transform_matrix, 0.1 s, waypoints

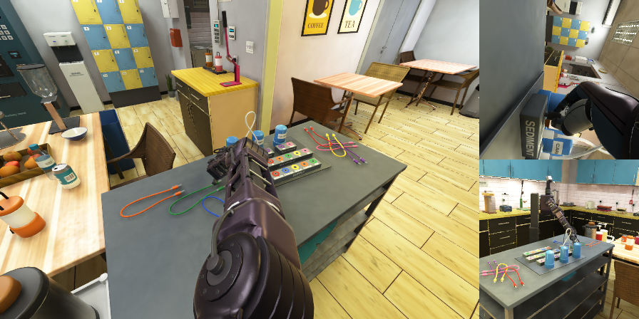R 254 -791 60, -48 -71 -51, 72 -65 23, 0, tips 9 31 103, 13 51 105, 6 37 53, -8 36 47, -18 35 43. Base. Head -78 37. Camera 68 -88 599, 16 -78 -60, -98 -20 0
matrix: 0.497 0.724 -0.479 0.254 0.260 -0.651 -0.713 -0.791 -0.828 0.230 -0.512 0.060; gripper: 0.000; thumb: 0.009 0.031 0.103; index: 0.013 0.051 0.105; middle: 0.006 0.037 0.053; ring: -0.008 0.036 0.047; little: -0.018 0.035 0.043
base: 0.000 0.000 0.000
head: -1.365 0.647

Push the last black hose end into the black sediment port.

matrix: 0.490 0.727 -0.481 0.252 0.278 -0.653 -0.704 -0.789 -0.826 0.212 -0.522 0.045; thumb: 0.017 0.059 0.089; index: 0.019 0.022 0.090; ring: -0.008 0.035 0.048; little: -0.018 0.034 0.043
head: -1.358 0.648
